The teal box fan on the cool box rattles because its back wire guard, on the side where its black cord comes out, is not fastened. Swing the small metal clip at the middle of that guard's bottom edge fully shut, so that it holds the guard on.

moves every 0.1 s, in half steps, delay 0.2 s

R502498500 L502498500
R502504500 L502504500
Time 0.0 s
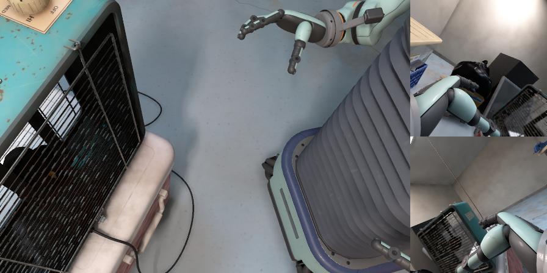C565 R536619346439505421421484560080t513490603i518589604m503590605e631585401 L557610255405512529528488595081t513510603i518411604m503411605e673582253

R502514500e498512500 L502514500e498512498
R500518500e500520500 L500518500e498520500
R498512500e500518502 L500512500e500516500
R500498500 L500498500
hold
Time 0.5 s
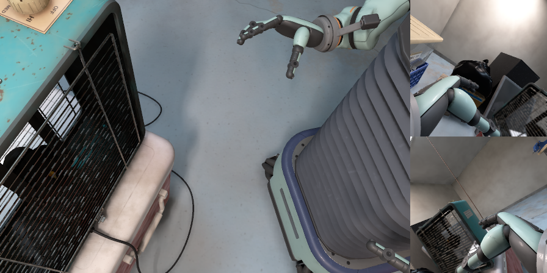C565 R536623346439505421421484560080t513490603i518589604m503590605e631588401 L557614255405512529528488595081t513510603i518411604m503411605e673585253

hold
hold
R500498500
hold
Ri498500500m500490501
Ri497500500m500463490
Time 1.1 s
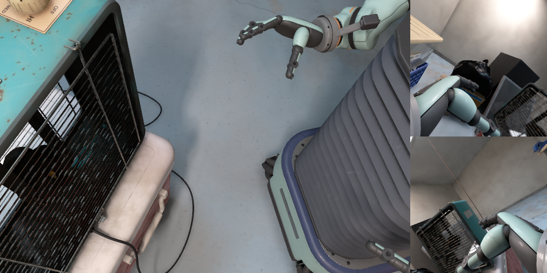C565 R536623346439505421421484560080t513490603i518589604m503590605e631588402 L557614255405512529528488595081t513510603i518411604m503411605e673585253

Ri496500500m501451469
Ri497500500m502463462
Rm501483470
Ri499500500m501495487
Rm500498494
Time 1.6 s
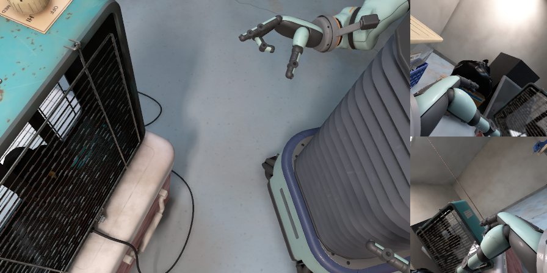C565 R536623346439505421421484560062t513490603i514589604m505539573e631588402 L557614255405512529528488595081t513510603i518411604m503411605e673585253

Rm500499496
Rm500500497e489500514
R500496498e462500543
Re437498564
Re422496569
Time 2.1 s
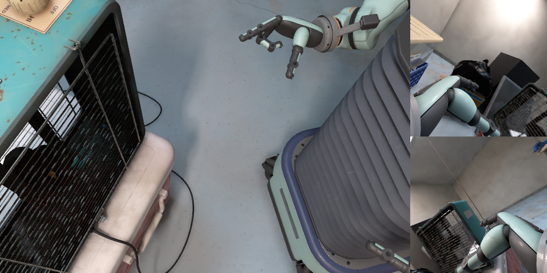C565 R536623346439505421421484560061t513489603i513589604m505537563e630588403 L557614255405512529528488595081t513510603i518411604m503411605e673585253

Re411494565
Re401492555
Re392492545
Re389492534
Re390492519
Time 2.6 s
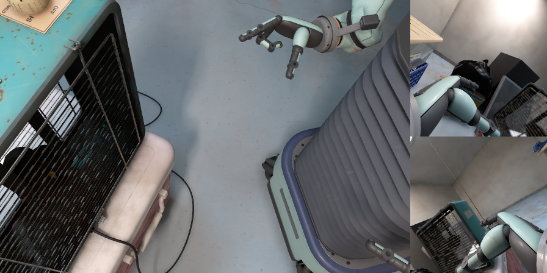C565 R536622346439505421422484560061t513489603i513589604m505537563e608587420 L557614255405512529528488595081t513510603i518411604m503411605e673585253

Re390490507
Re393492496
R502496498e397494486
Re401494477
Re407494468
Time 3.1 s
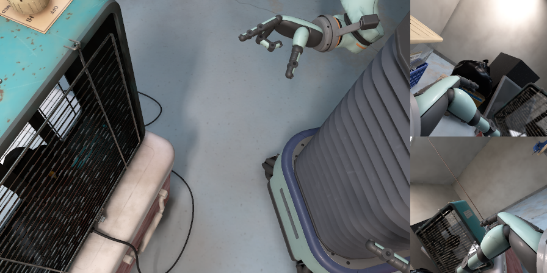C565 R536623346439506421422484560061t513489603i513589604m505537563e578585424 L557614255405512529528488595081t513510603i518411604m503411605e673585253

R500500492502498500500e425496466
R494506482508498500500e457502472
R488514471516496499500e475508474
R480526459527494500500
R474534449533494499500
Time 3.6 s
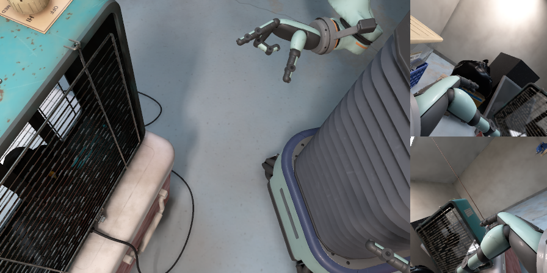C565 R534624344439510421421481558061t513489603i513589604m505537563e557583418 L557614255405512529528488595081t513510603i518411604m503411605e673585253

R472534447537492500500
R472534449537492500500
R472534451537492500500
R472534451537492500500
R472534451535492497500e469504455
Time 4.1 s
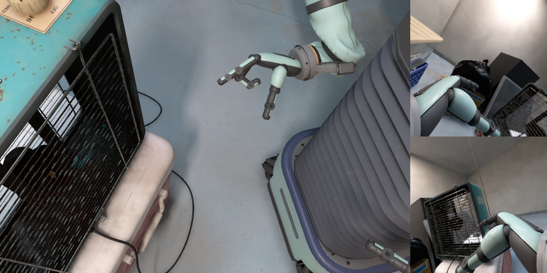C565 R527635331444535424418464544061t513489603i513589604m505537563e550587408 L557614255405512529528488595081t513510603i518411604m503411605e673585253

R469534453537494498500e467502452
R467532454537494498500
R468534456537492498500
R466534456537492500500
R464534458537492500500
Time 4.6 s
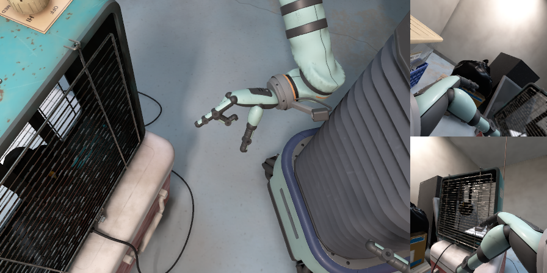C565 R518647318450560438415453524061t513489603i513589604m505537563e543588396 L557614255405512529528488595081t513510603i518411604m503411605e673585253

R463534462537494498500
R460536465535494497500
R458536467537492500500e481496445
R457536472537492500500e483494445
R453538480537494498500e490498449
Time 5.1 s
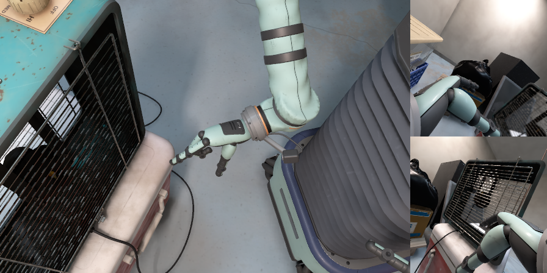C565 R507658307454578458414449500061t513489603i513589604m505537563e538589382 L557614255405512529528488595081t513510603i518411604m503411605e673585253

R452538488535494499500e495498454
R455532499531494498500
R464524505525496499500
R476514507516496499500
R489506506508498500500
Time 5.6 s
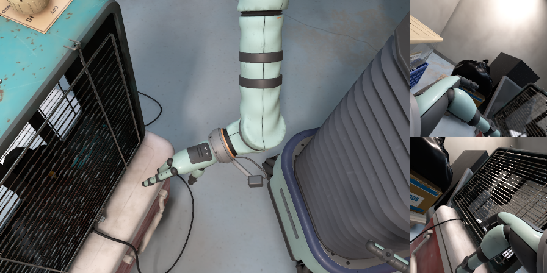C565 R494670304456588483414453479061t513489603i513589604m505537563e535588369 L557614255405512529528488595081t513510603i518411604m503411605e673585253

R497500503
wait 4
R502496502
hold
R502496500
hold
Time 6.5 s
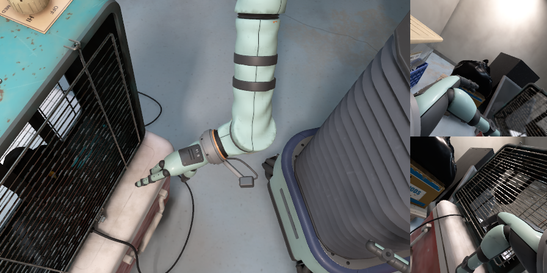C565 R492671305456589487414454475061t513489603i513589604m505537563e535588367 L557614255405512529528488595081t513510603i518411604m503411605e673585253

hold
R502494500
R500492500e489500502 L502494500
Re480506508 Le502508502
Re472516517 L500496500e503514505
Re464520523 Le504518509
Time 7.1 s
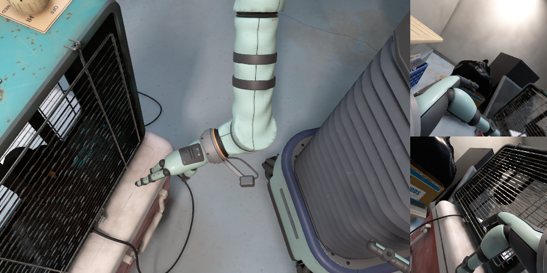C565 R492671305456589487414454475061t513489603i513589604m505537563e534588368 L557613255405512529528488595081t513510603i518411604m503411605e673585253

Re462524523 Le506518509
Re465526521 L502496500e504518509
R500494500e468524518 Le505516507
R502498500e475522513 L502496500e501514504
Re484516507 L502498500e499510504
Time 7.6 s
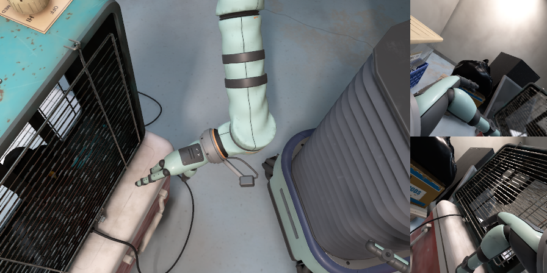C565 R492671306457589487414455475061t513489603i513589604m505537563e526594373 L557614255405513529528488595081t513510603i518411604m503411605e675589255

hold
hold
hold
R502500500
hold
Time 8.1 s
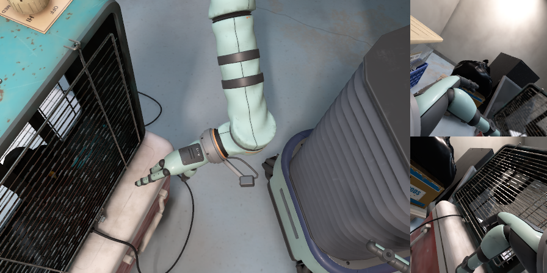C565 R492671306456589487415454475061t513489603i513589604m505537563e521597375 L557613255405512529528488595081t513510603i518411604m503411605e675590256

hold
R500500498506498499500
R497500497512494501500
R493502494518488502500
R490504490526484502500
R488504487530482502500
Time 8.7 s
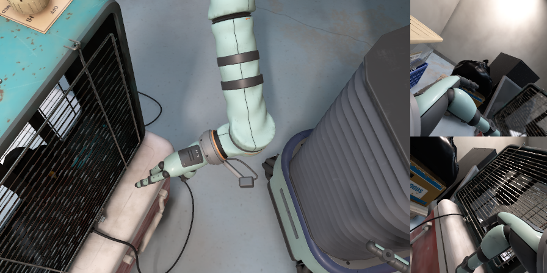C565 R492671305456590490415456472061t513489603i513589604m505537563e521597374 L557614255405512529528488595081t513510603i518411604m503411605e675591255

R488504489532482503500
R488504487532482503500
R486504487532482503500
R486504487533482501500
R486502487531482500500
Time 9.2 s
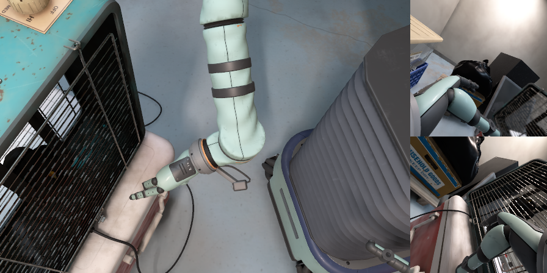C565 R488674303454589508423465447061t513489603i513589604m505537563e518594368 L557614255405512529528488595081t513510603i518411604m503411605e675591256

R486502487530482502500
R484502486532482503500
R484502486532482503500e503504478
R483502484530482502500e511516488
R482502488530482502500e515518487
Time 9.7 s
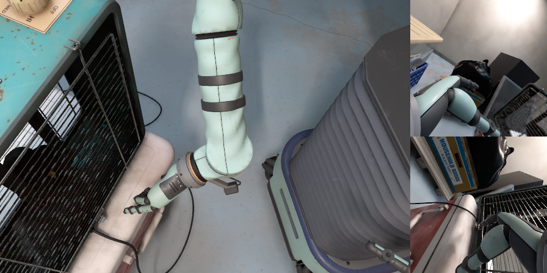C565 R483675300450582526435484426061t513489603i513589604m505537563e517591360 L557614255405512529528488595081t513510603i518411604m503411605e675591255

R482502488532482503500e514512481
R482504490532482503500
R479504491530482502500
R478502495528484502500
R482502498526486502500e514510483
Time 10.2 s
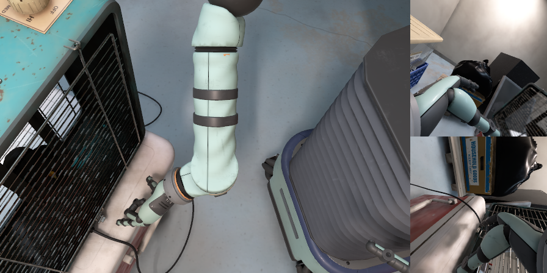C565 R478677296442571540449507414061t513489603i513589604m505537563e519594355 L557614255405512529528488595081t513510603i518411604m503411605e675591256

R488500499518488502500e516516493
R491500502510492500500e511512498
R491504504e509510496
R486508507502500500500e511512494
R484508509
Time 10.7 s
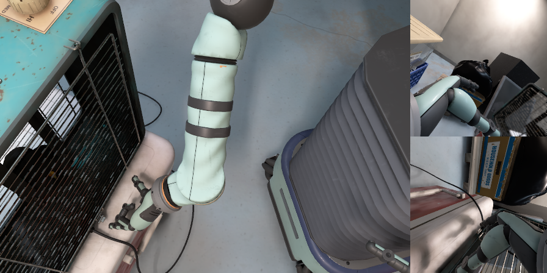C565 R473678296436561547460525412061t513489603i513589604m505537563e522595351 L557614255405512529528488595081t513510603i518411604m503411605e675591255

R483508511
R486504509
R491498506
R495492503
R498490502
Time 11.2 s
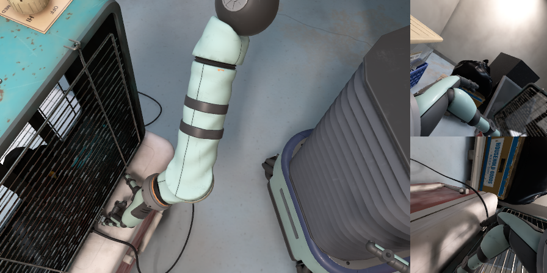C565 R469681298436561547459526412061t513489603i513589604m505537563e524598350 L557614255405512529528488595081t513510603i518411604m503411605e675591256

R498488502
R498484502i498500500
R500484502
R499486504
R501488506i496498500
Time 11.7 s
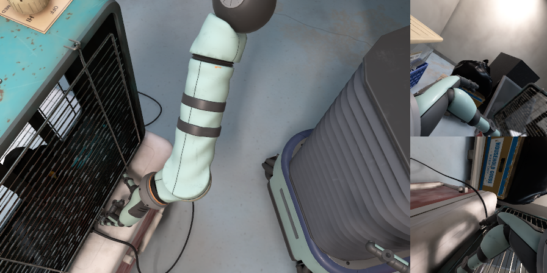C565 R468679298436561547460526412061t513489603i516590604m505537563e523597351 L557614255405512529528488595081t513510603i518411604m503411605e675591255

R502490509
R504492511i496496501
R504494511i496495501
R506496511
R506498511i499492503
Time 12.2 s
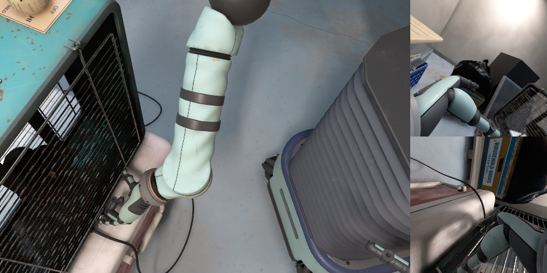C565 R468677299436561547460526412063t513489603i513593602m505537563e521595353 L557614255405512529528488595081t513510603i518411604m503411605e675591255

R504498511i500490504
R504498509i500488505
Ri501486505
Ri501485506
R502498509i502484506
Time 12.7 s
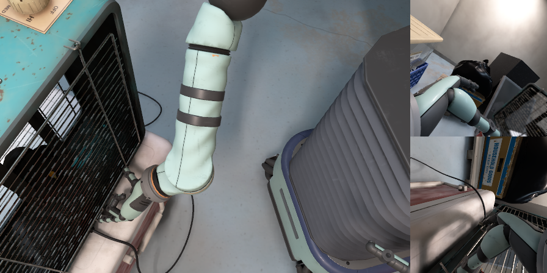C565 R469677300435561547460525412064t513489603i511595601m505537563e520595355 L557614255405512529528488595081t513510603i518411604m503411605e675591255

Ri502483506
Ri502482506
Ri502481506
R502500509i502480506
R502500502i502479506
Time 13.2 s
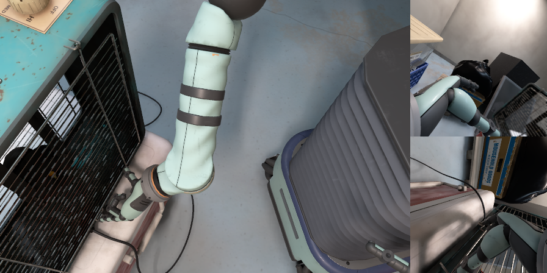C565 R469677300435561546460525412063t513489603i511594601m505537563e520595355 L557614255405512529528488595081t513510603i518411604m503411605e675591255

R501500494i503478506
R506500491
R514498491i502482504
R528492485i502484504
R539486480i502486503
